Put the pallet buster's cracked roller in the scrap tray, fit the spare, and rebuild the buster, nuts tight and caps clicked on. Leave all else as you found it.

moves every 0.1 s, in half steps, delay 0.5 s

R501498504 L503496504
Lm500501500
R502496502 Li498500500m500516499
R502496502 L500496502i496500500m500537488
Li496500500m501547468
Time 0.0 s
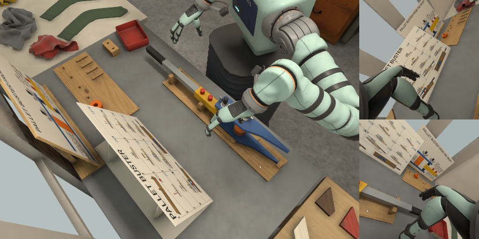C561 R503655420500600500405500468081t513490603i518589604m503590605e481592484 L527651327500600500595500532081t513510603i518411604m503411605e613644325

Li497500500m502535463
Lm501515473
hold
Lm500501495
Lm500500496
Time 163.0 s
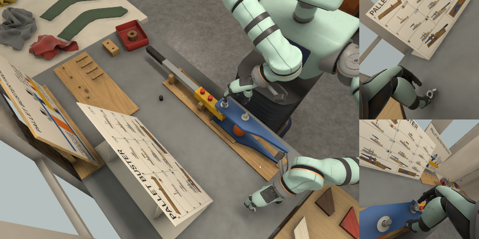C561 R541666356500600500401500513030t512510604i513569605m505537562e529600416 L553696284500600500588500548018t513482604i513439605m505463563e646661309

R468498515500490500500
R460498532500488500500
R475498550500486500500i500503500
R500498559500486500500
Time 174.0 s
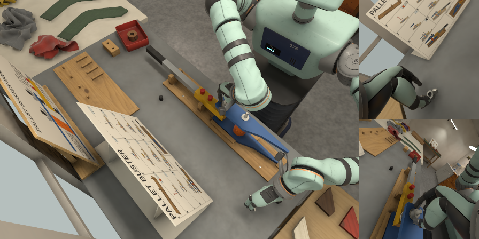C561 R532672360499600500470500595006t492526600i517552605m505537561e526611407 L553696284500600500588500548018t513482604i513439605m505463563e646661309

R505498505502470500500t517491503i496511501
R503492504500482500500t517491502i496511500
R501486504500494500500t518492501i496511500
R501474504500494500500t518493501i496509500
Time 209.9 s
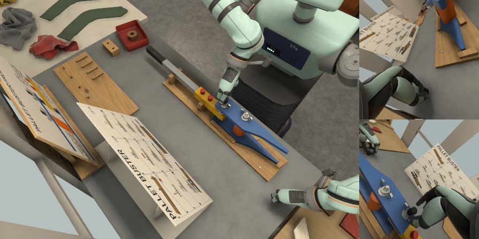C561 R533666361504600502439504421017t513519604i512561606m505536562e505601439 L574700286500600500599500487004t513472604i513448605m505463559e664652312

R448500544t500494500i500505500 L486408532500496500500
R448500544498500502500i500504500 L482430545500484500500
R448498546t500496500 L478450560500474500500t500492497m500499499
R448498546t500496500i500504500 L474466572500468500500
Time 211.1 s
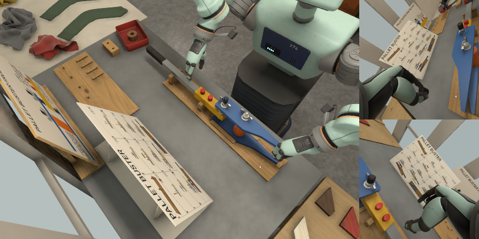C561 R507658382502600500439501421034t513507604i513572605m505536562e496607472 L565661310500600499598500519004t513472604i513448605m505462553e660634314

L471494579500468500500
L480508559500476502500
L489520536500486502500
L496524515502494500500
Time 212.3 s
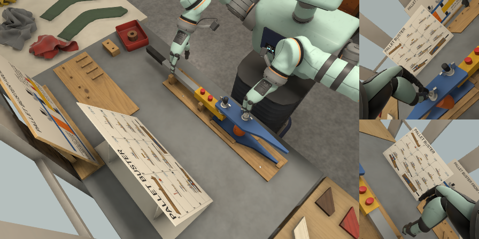C561 R496659391501600500439501421044t512501604i513578605m505536562e494613483 L550663349501600500574500567004t513472604i513448605m505462553e627617319

hold
hold
hold
L502502500
L502506498
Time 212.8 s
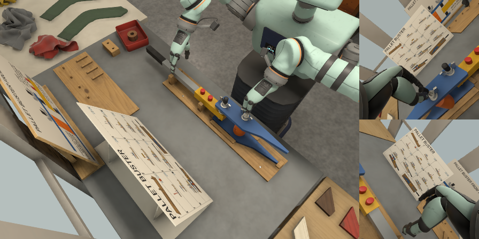C561 R496659391501600500439501421044t512501604i513578605m505536562e494613483 L550663349500600500574500567004t513472604i513448605m505462553e627617319

L500508500
L500508500
L502508500
L502506502
L502504502
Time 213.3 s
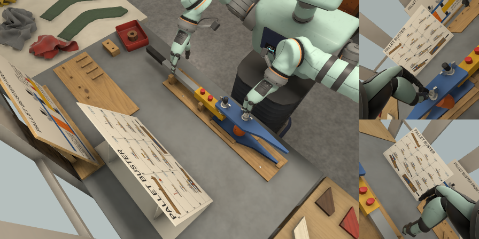C561 R496658391501600500439501421044t512501604i513578605m505536562e494613483 L550663349500600500574500567004t513472604i513448605m505462553e628617319

L502502502
L502500502
hold
hold
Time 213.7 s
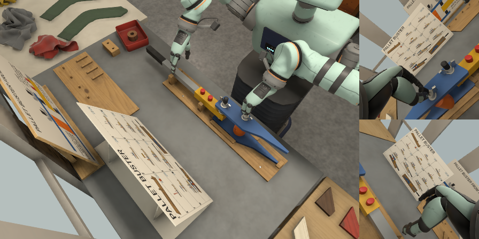C561 R496659391501600500439501421044t512501604i513578605m505536562e494613483 L550666348501600500574500567004t513472604i513448605m505462553e627618319

L502500502t501490497i502510497
L502502502t501483494i503517494
L502504500t502480492i504519492
L502504500i503519492
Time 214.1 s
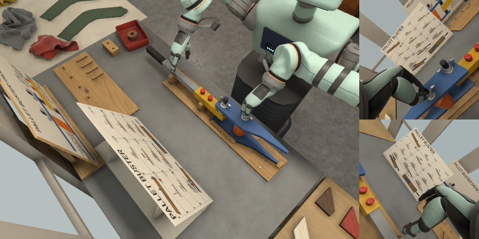C561 R496658391501600500439501421044t512501604i513578605m505536562e494613483 L550667349500600500574500567004t513472604i513448605m505462553e627619318

L502504502i501519492
L502506502t505481492
L504508499
L504510499
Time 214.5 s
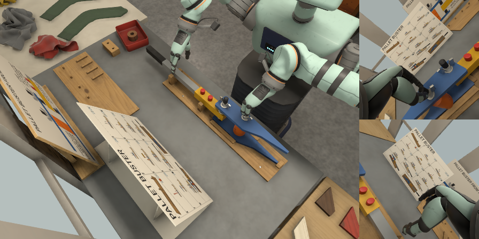C561 R496658391501600500439501421044t512501604i513578605m505536562e494613483 L550667349500600500574500567003t512471604i514448605m505462553e627619318

hold
hold
L504502499
L504498499
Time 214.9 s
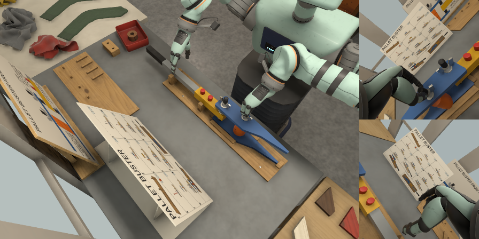C561 R496658391501600500439501421044t512501604i513578605m505536562e494613483 L550668349500600500574500567003t510471604i513449605m505462553e626620318

L504494499
L504490499t506480492m500500499
L504490499t505483494i502516494
Lt504486495i502513495
L502492502t501495499i501505499m500500501
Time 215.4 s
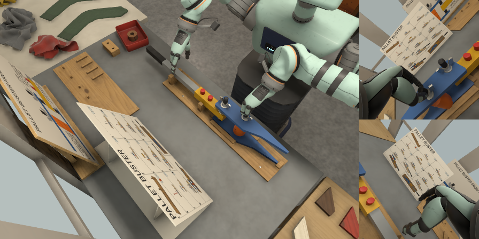C561 R496659391501600500439501421044t512501604i513578605m505536562e494613483 L550668349500600500574500567003t511471603i513449605m505462553e626620318

L502494502t499500500i501500500m500500501
Lt499501500i500499500
Lt500501499i500498499
R502498500 Lt500502499i500498499
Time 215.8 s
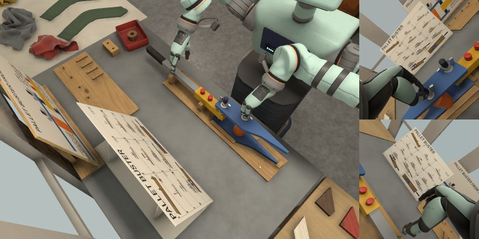C561 R496659391501600500439501421044t512501604i513578605m505536562e494613483 L550668348501600500574500567004t512472604i513449605m505462552e627619318

Lt500506500i500494500m500500501
Lt500507501i499494501m500501504
Lt501506501i499496501m500500505
L502496502m500500505
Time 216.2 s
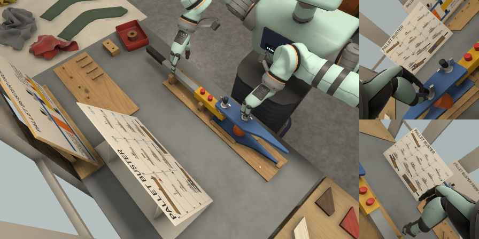C561 R496658391501600500439501421044t512501604i513578605m505536562e494613483 L550667349500600500574500567006t512473604i514446605m505462553e627619318

L502486502m500500505
L502472502m500501503
L504460501m500500503
L505454495t500502500i500498500
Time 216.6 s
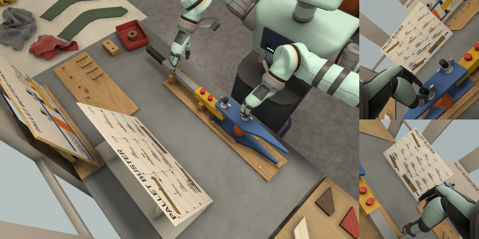C561 R496659391501600500439501421044t512501604i513578605m505536562e494613483 L550667349500600500574500567014t512479604i513441605m505463556e627619318

L513464476t500503500m500500501
L524482456t500502500
L530494443t500504500i500496500
L534498439t501502500i500498500
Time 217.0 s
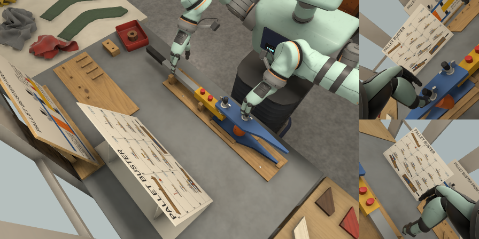C561 R496659391501600500439501421044t512501604i513578605m505536562e494613483 L550663349500600500574500567017t512481605i513440606m505463561e627618319

L534498439t501506500i500494500
L534498439498500500500t500502500i500499500
L532498441t500506500i500494500
L532498439t500502500i500498500
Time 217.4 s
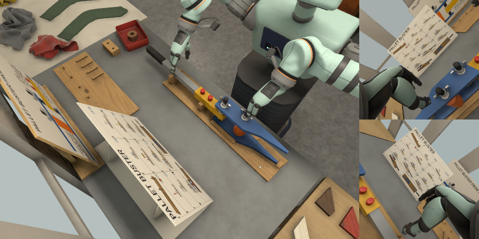C561 R496659391501600500439501421044t512501604i513578605m505536562e494613483 L553658342500600500574500567020t512483605i513438606m505463562e633617318

L532498439t500507500i500493500
L532498439t500502500i500498500
L532498439t500507500i500494500
L530498443t500504500i500497500
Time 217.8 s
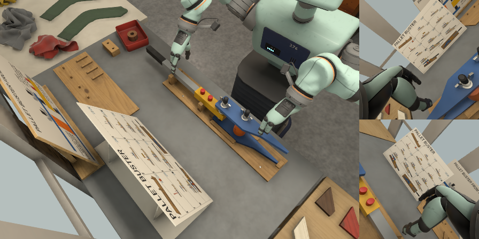C561 R496659391501600500439501421044t512501604i513578605m505536562e494613483 L560658328500600500574500567026t513488605i513434606m505463562e646622316

L526498456t500506500i500494500
L518498469
L508498487
L502496498
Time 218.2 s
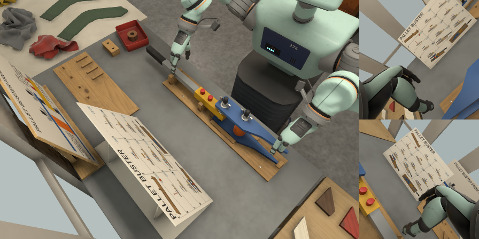C561 R496659391501600500439501421044t512501604i513578605m505536562e494613483 L568658312500600500574500567035t513493605i513428606m505463562e658627316

hold
hold
hold
hold
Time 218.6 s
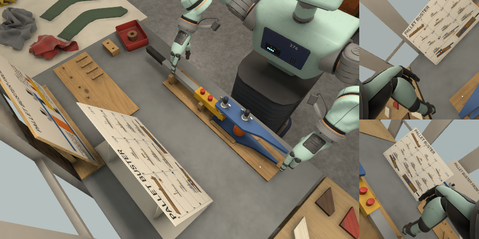C561 R496658391501600500439501421044t512501604i513578605m505536562e494613483 L571658304500600500574500567043t513499605i513422606m505463562e662629316

hold
L501498504
hold
hold
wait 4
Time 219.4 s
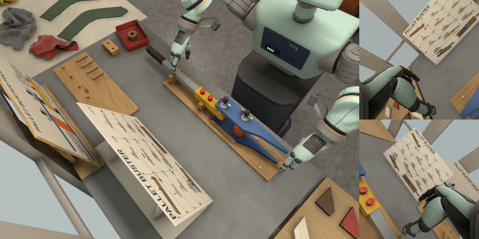C561 R496658391501600500439501421044t512501604i513578605m505536562e494613483 L571658304500600499574500567044t513499605i513422606m505463562e662629316

hold
hold
hold
hold
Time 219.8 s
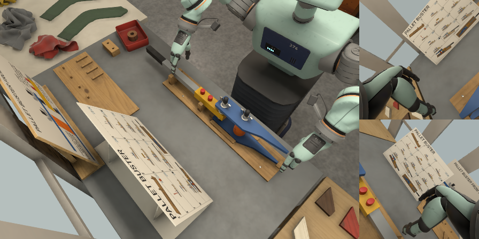C561 R496659391501600500439501421044t512501604i513578605m505536562e494613483 L571658304500600499574500567044t513499605i513422606m505463562e662629316

hold
hold
hold
hold
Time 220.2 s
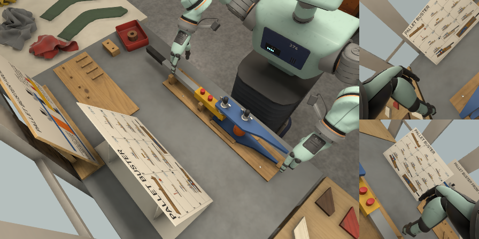C561 R496659391501600500439501421044t512501604i513578605m505536562e494613483 L571658304500600499574500567044t513499605i513422606m505463562e662629316

done
